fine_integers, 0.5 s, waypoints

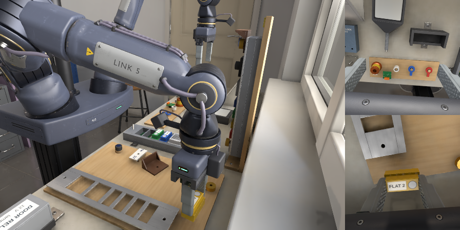R 626 -282 829, 0 0 -100, 9 100 0, 47. L 461 244 1003, 0 0 -100, 0 -100 0, 110. Base. Camera 721 -601 1149, -38 83 -40, 90 43 3
62615,-28181,82855,-1375,-31380,-57,4683,46085,24403,100343,-31406,-1,35,11000,0,0,0

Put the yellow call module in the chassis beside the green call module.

56172,-21548,85358,-12859,-28612,-36,3698,46090,24496,100305,-31432,6,-27,11000,98,-76,2
